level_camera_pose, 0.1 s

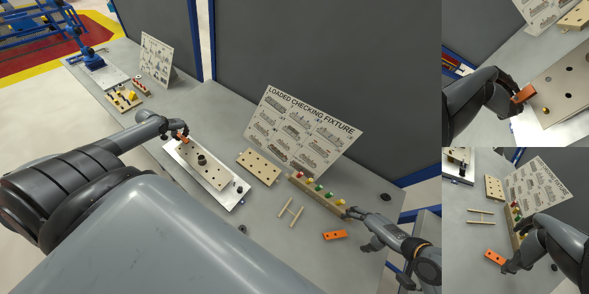R 442 586 55, -1 100 -1, -15 1 99, 80, tips 17 -1 124, 28 94 125, 6 96 125, -13 40 67. L -203 654 497, 0 100 0, -70 0 -71, 22, tips 17 -28 123, 25 -66 124, 6 -65 125, -14 -43 56. Base. Camera 729, 0 83 55, 100 0 0
R610647264499600499485501599080t500500500i500500500m500500500r500500500 L449663374500600500430500429022t500500500i500500500m500500500r500500500 B500500500

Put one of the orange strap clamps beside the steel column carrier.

R611659265500600499485501599062t500509499i499489500m500488500 L449663374500600500430500429024t500502500i500498500m500498499
